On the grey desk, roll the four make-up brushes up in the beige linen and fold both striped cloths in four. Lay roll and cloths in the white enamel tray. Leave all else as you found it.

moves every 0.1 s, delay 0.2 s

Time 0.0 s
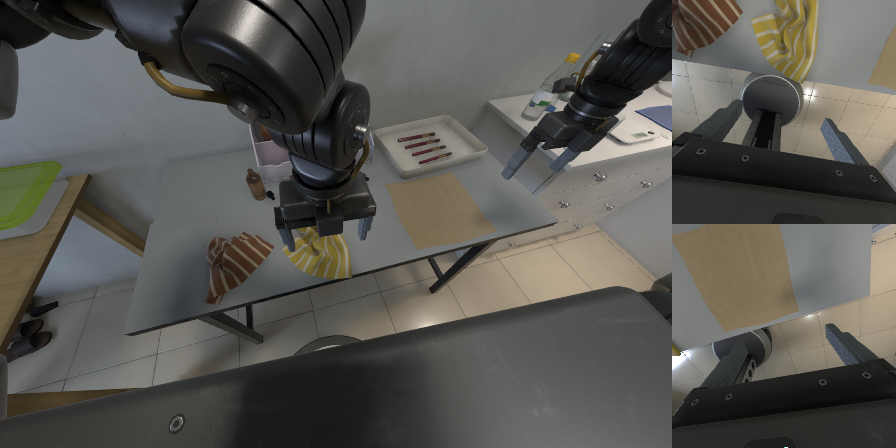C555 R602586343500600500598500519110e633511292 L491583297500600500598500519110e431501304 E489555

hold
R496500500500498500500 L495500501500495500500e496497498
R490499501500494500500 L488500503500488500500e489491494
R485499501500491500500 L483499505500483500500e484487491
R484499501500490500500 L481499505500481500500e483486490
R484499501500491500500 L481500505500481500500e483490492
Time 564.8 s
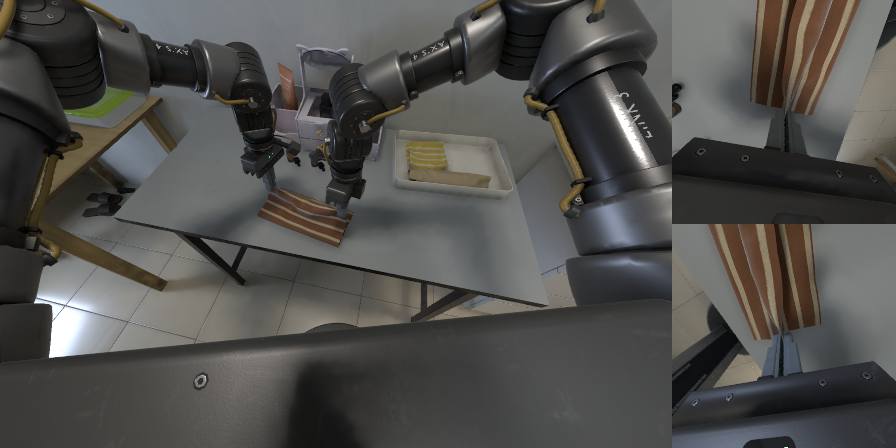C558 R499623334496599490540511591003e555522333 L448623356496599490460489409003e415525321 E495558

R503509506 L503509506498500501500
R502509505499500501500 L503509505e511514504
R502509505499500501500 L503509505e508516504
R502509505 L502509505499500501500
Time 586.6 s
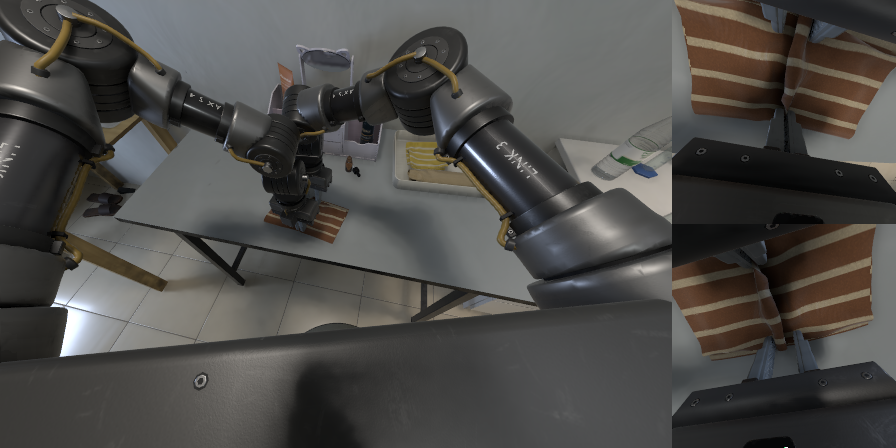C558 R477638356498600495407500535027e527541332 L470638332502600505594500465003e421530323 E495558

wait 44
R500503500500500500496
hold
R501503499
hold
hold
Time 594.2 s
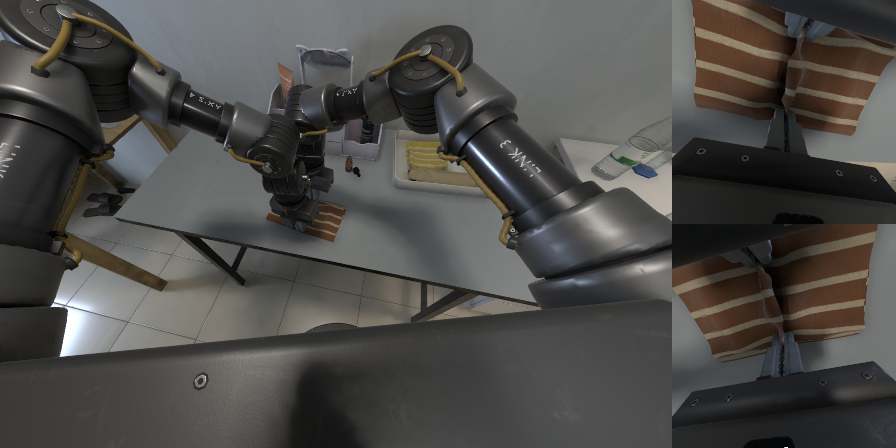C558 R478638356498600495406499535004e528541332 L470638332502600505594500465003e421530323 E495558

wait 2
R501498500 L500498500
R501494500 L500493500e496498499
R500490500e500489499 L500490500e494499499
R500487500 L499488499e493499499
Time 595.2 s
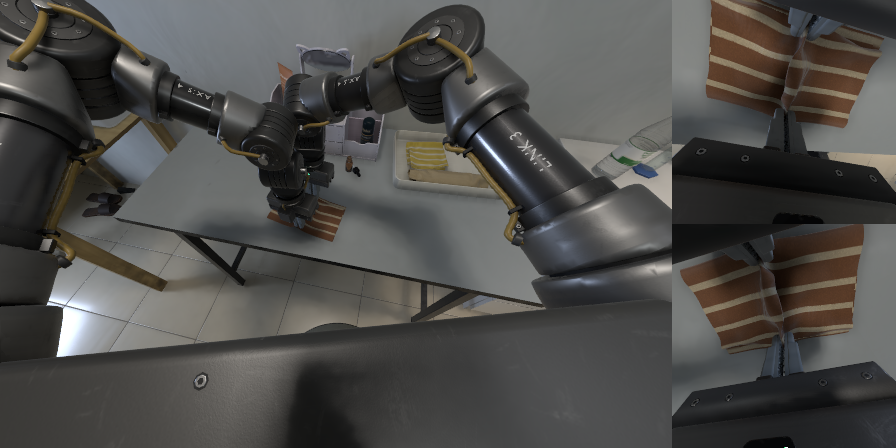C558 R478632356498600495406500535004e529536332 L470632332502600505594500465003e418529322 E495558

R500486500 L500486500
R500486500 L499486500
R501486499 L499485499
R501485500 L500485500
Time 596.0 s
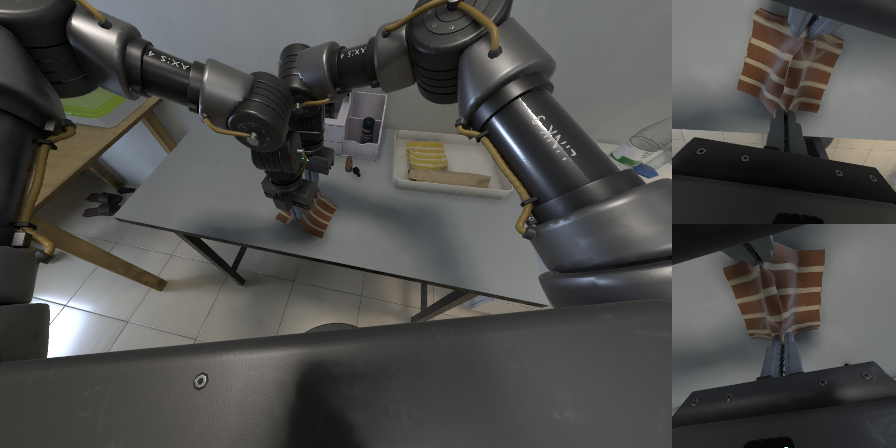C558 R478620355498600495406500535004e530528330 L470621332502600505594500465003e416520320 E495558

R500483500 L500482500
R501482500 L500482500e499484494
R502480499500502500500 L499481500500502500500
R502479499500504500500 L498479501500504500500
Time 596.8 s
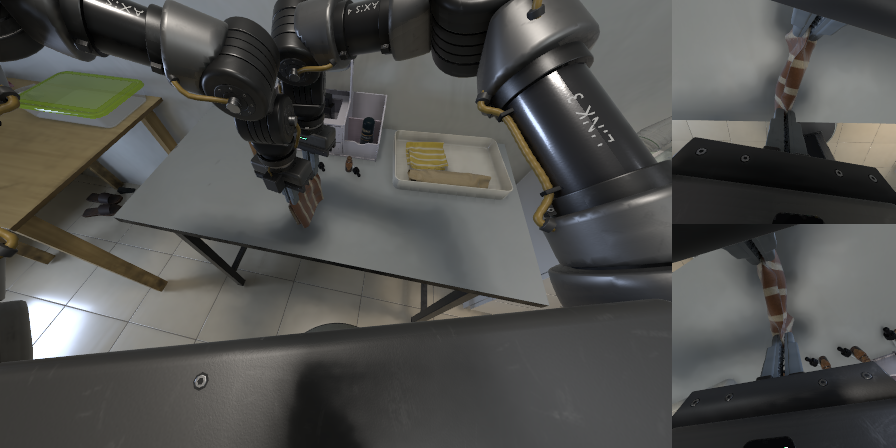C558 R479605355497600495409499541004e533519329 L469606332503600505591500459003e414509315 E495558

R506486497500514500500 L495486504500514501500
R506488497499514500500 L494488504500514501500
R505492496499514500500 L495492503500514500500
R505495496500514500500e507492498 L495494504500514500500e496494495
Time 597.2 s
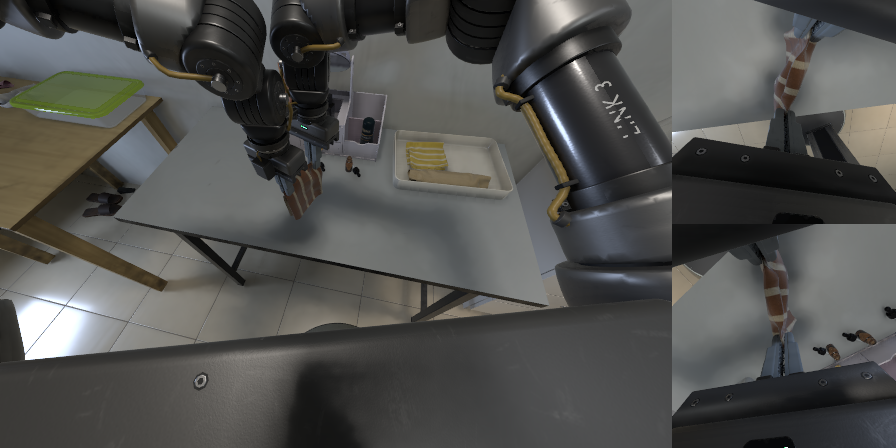C558 R481599354497600496417500556004e536515328 L467599333503600504583500444003e411505312 E495558

R504497495500513500500e507490497 L495497504500513500500e497495496
R504497496500513500500e507492498 L496497504500513500500e498496497
R504497496500513500500 L497498504500513500500
R504499496500513500500 L496499504500513500500
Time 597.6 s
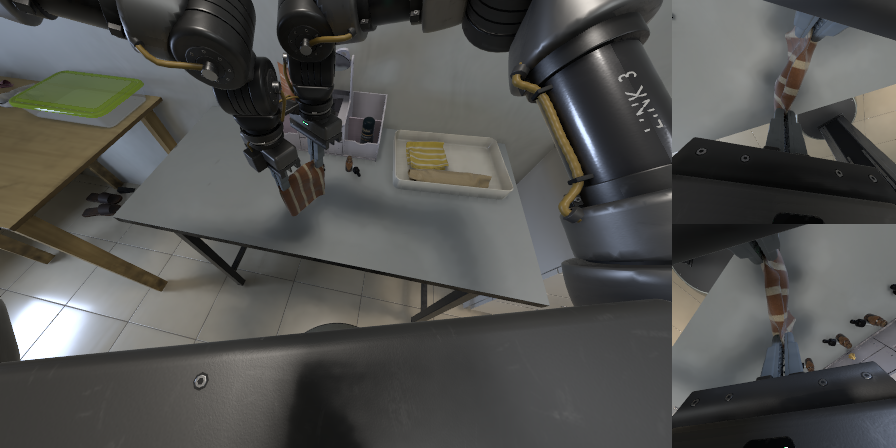C558 R483596352496600496430500571004e540512328 L465597335504600504570500429003e410502310 E495558

R504500495500514500500 L496500504500514500500
R503500495500514500500 L496499505500514500500
R503499495500514500500 L497499505500514500500
R503500494500514500500e505497500 L498500505500514500500
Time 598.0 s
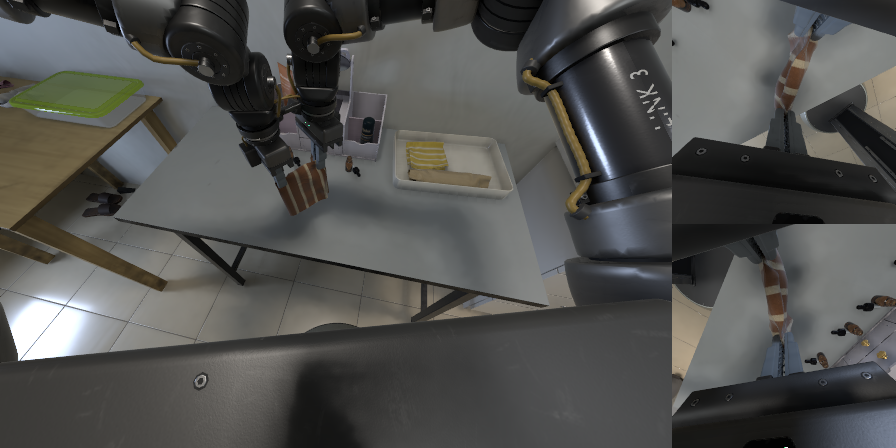C558 R484596350495600497444500583004e543512328 L463596337505600503555500417003e409502310 E495558

R503500494500514500500e504493498 L498500505500514500500
R503500494500513500500e504495498 L498500505500513500500
R502499496500509500500 L498500503500508500500
hold
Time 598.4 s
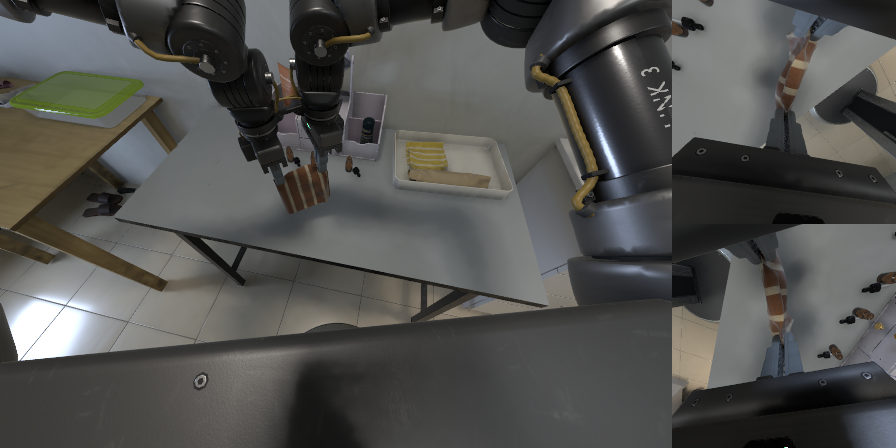C558 R486596348495600498462500592004e545511328 L462596339505600502538500408003e408502310 E495558

L500500500500501500500
L500500500
hold
hold
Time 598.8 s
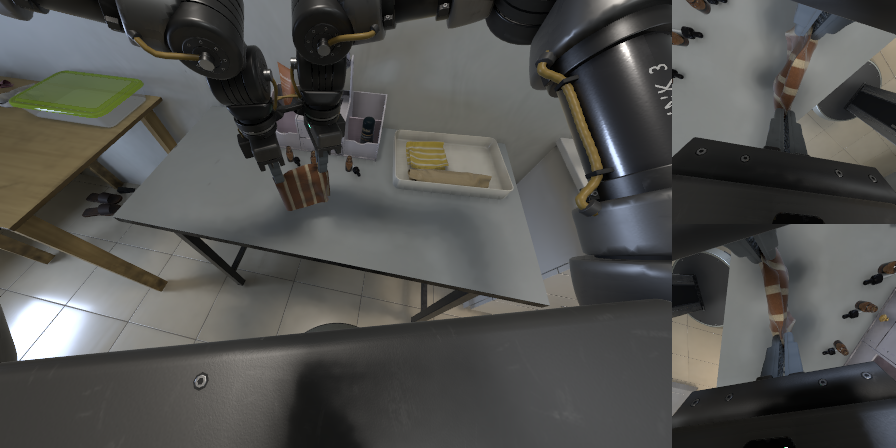C558 R486596348495600498467500594004e546510328 L462596339505600501533500406003e408501309 E495558

hold
hold
hold
R500500500
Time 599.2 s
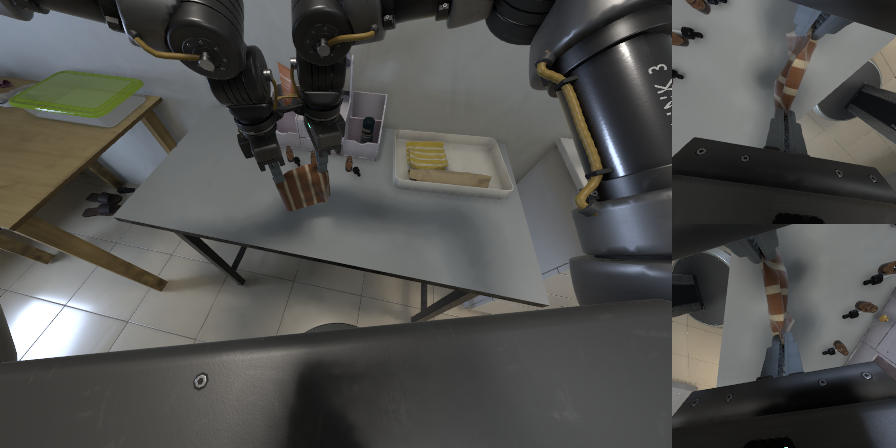C558 R486596348495600498467500594004e546510328 L462596339505600501533500406003e408501309 E495558

hold
hold
R500500500
hold
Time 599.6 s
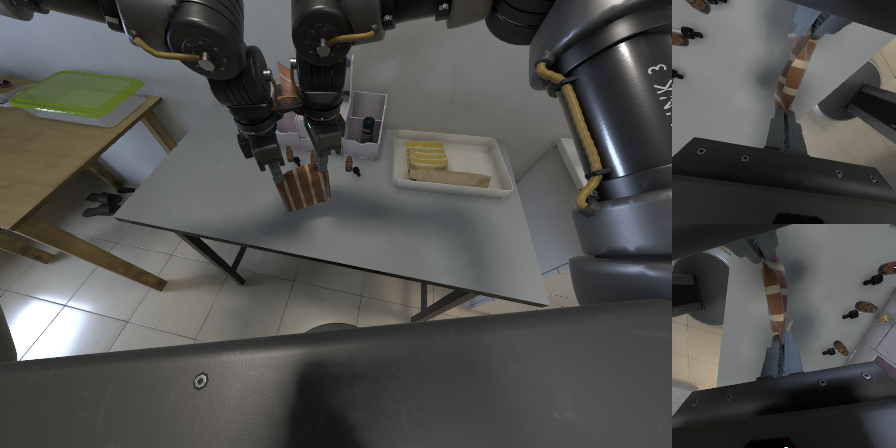C558 R486596348495600498467500594004e546510328 L462596339505600501533500406003e408501309 E495558

hold
hold
hold
hold
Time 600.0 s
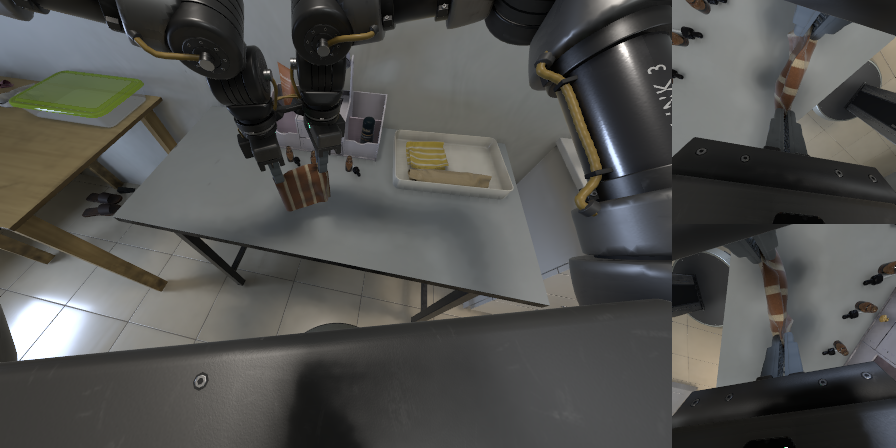C558 R486596348495600498467500594004e546510328 L462596339505600501533500406003e408501309 E495558

hold
hold
hold
hold
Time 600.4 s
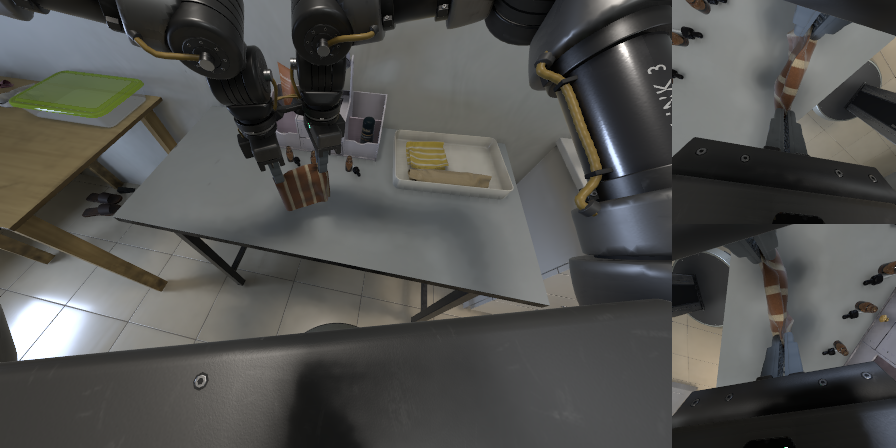C558 R486596348495600498467500594004e546510328 L462596339505600501533500406003e408501309 E495558

hold
B500500499
B500500494
B500500487
B500500479
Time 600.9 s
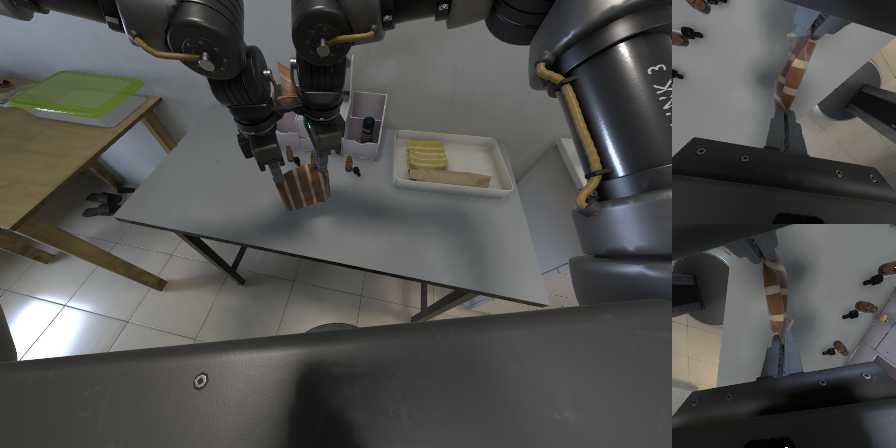C558 R486596348495600498467500594004e546510328 L462596339505600501533500406003e408501309 E495558

B500500472
B500500465
R501500500 L501500500 B500500459
R501500500 B500500453
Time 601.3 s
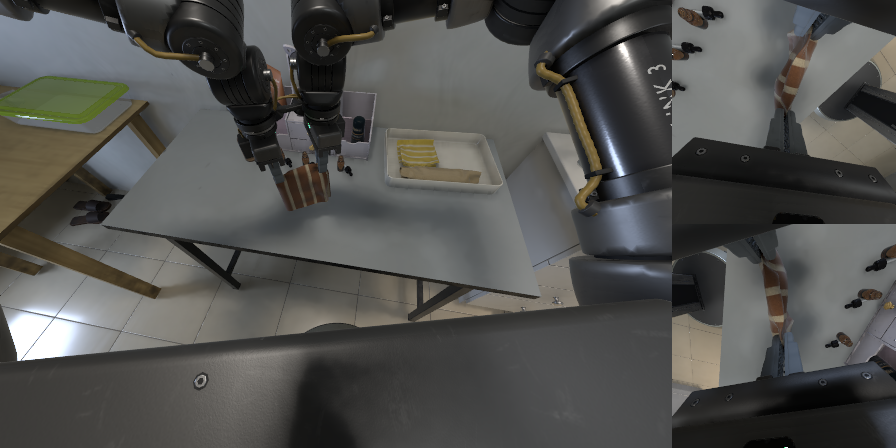C558 R486596348495600498467500594004e546510328 L462596339505600501533500406003e408501309 E495558

L501499500 B500500447
L501499500 B500500440
B500500435
L501500500 B500500430
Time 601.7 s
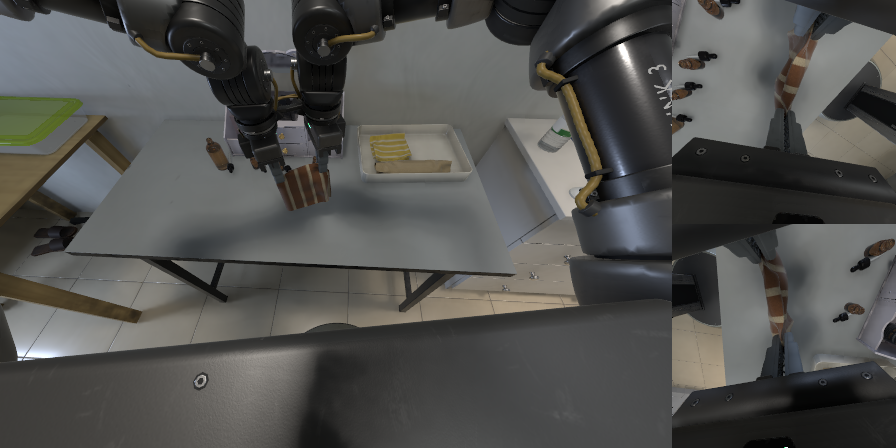C558 R486596348495600498467500594004e546511328 L462596339505600501533500406003e409501310 E495558

R501499499 L501500500 B500500426
B500500422
R501500500 B500500418
R501500500 B500500416
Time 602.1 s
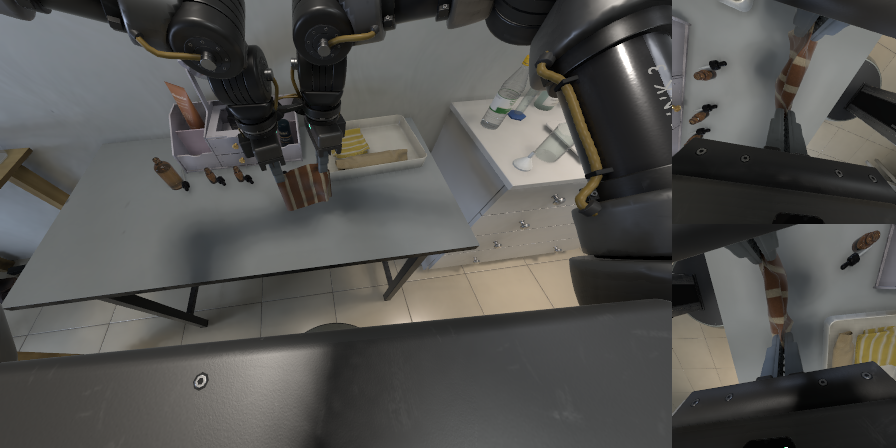C558 R486596348495600498467500594004e546510328 L462596340505600501533500406003e409501310 E495558

B500500413
B500500412
B500500410
B500500410
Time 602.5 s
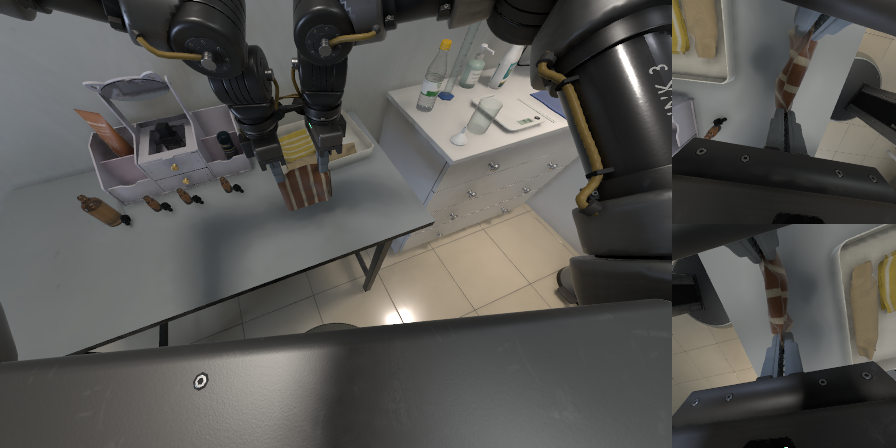C558 R486596348495600498467500594004e547510328 L462596340505600501533500406003e409501309 E495558

B500500410
B500500410
B500500412
B500500413
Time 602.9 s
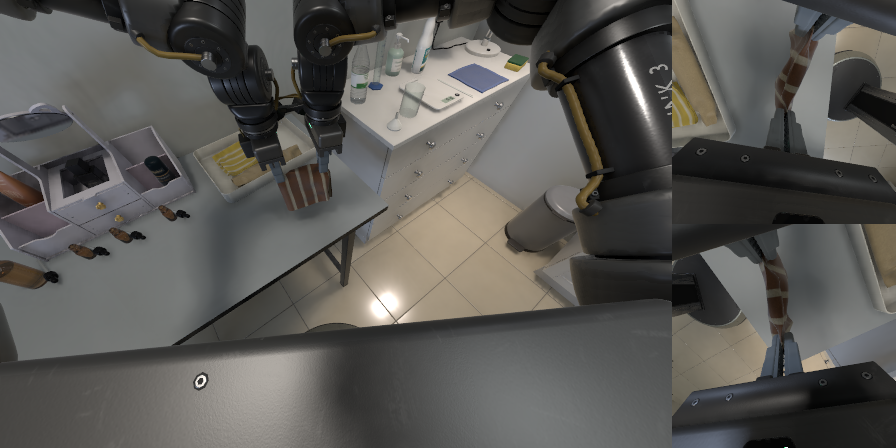C558 R486596348495600498467500594004e547510328 L462596340505600501533500406003e409501309 E495558

B500500417
B500500420
B500500424
B500500427
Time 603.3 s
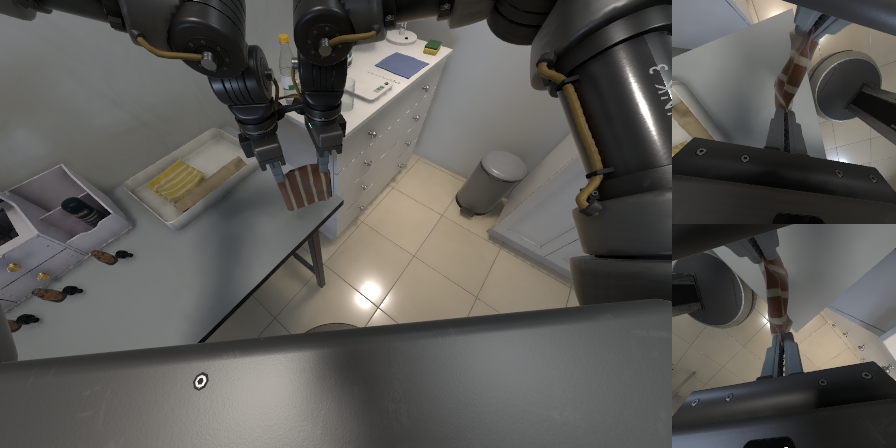C558 R486596348495600498467500594004e547510328 L462596340505600501533500406003e409501309 E495558

B500500432
B500500438
B500500443
B500500449
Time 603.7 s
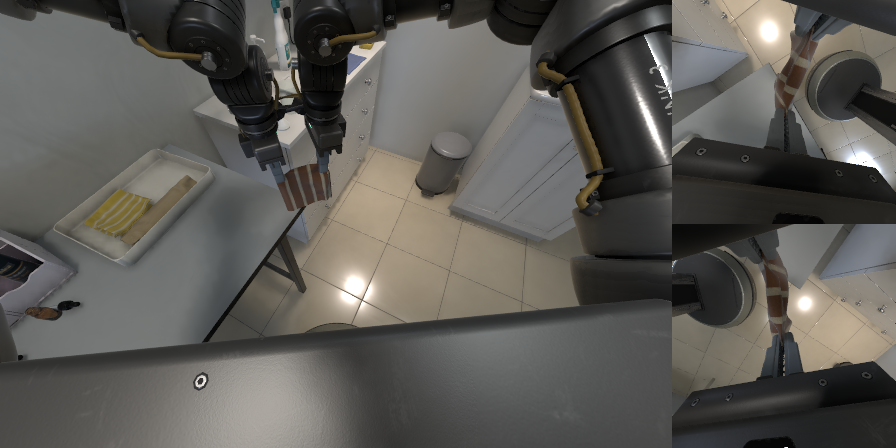C558 R486596348495600498467500594004e546510328 L462596340505600501533500406003e409501310 E495558

L499500499 B500500455
R499500500 B500500462
B500500469
B500500476
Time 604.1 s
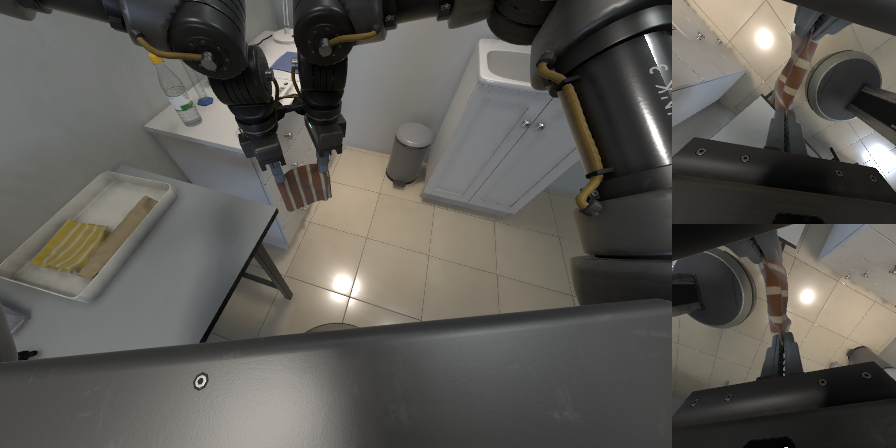C558 R486596348495600498467500594004e546510328 L462596340505600501533500406003e409501310 E495558

B500500483
R499500499 L499500500 B500500490
B501500498
B504500508
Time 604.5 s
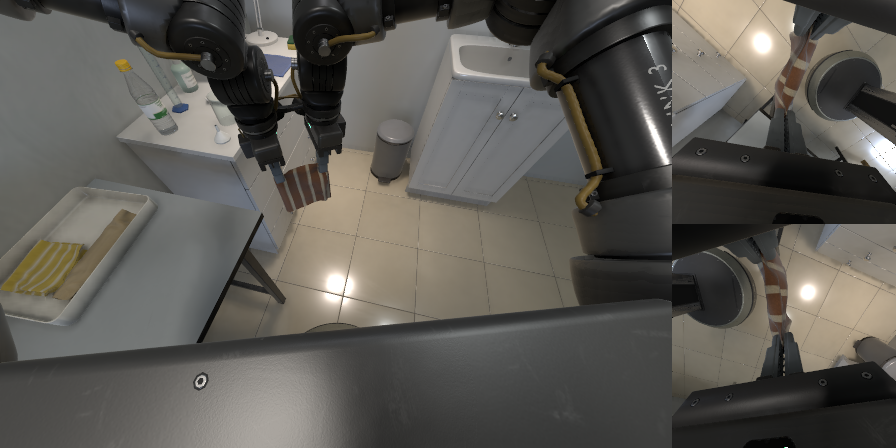C558 R486596348495600498467500594004e546511328 L462596339505600501533500406003e409501310 E495558

R499499500 B508500520
R499500501 L499500500 B513500532
R498500501 L498500500 B517501542
R498501501 B522501552
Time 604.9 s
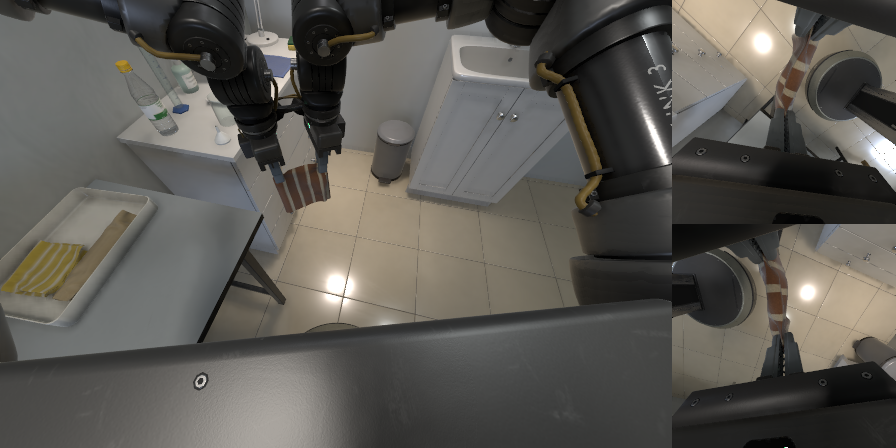C558 R486596348495600498467500594004e546511329 L462596340505600502533500406003e408502310 E495558

L498500500 B525501560
R499500500 B529502567
B531502574
B534502578
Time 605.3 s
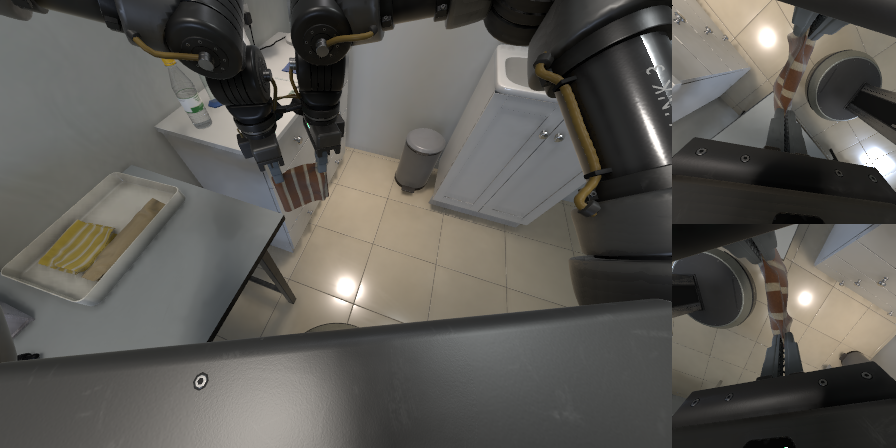C558 R486596348495600498467500594004e546511328 L462596339505600502533500406003e408501310 E495558

R499500500500499500500 B535503581
R499500500 L499500500500499500500 B536503585
B536503585
B535503581
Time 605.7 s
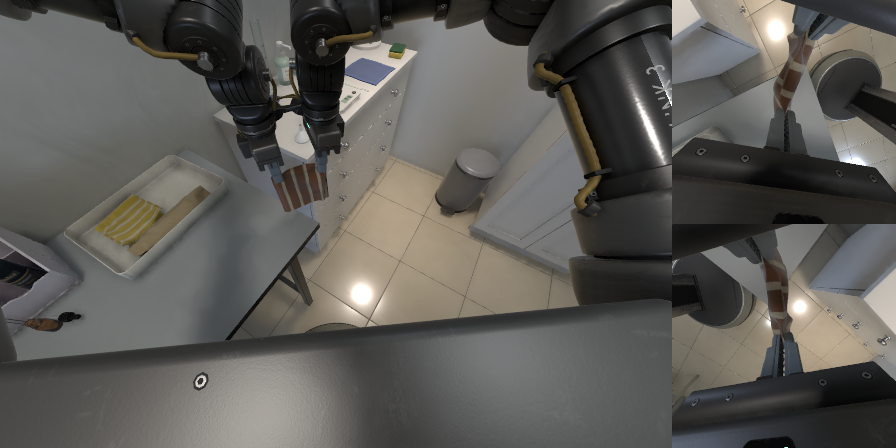C558 R485596348495600498466500594004e546511328 L462596339505600501533500406003e408501309 E495558

B534503580
B532503575
B530502569
B527502561
